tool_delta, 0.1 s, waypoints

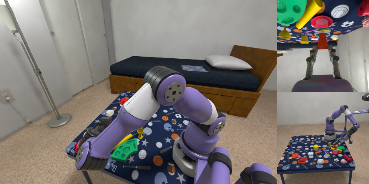R -110 344 338, 4 57 82, -100 0 5, 32. Camera 925, 0 47 88, 100 0 0

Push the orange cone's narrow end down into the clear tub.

R520500514500501500496
